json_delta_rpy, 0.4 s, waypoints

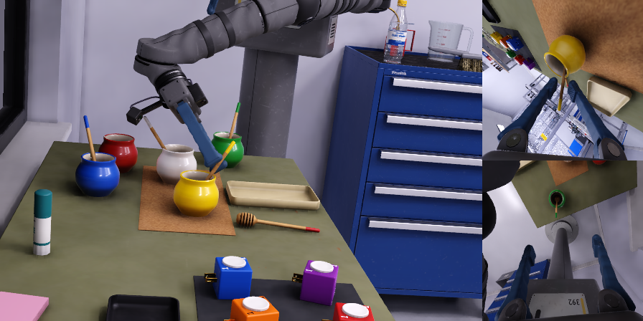R 306 -16 333, -1 0 -100, 16 -99 0, 124. L 703 69 93, 41 67 -62, -85 3 -53, 24. Camera 1899 410 452, -93 -23 -27, -26 96 11

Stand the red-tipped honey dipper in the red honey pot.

{"left": {"position": {"x": -14.6, "y": -2.1, "z": 28.9}, "rotation": {"roll": -0.5, "pitch": 0.1, "yaw": 0.0}, "grip": 0.12}}
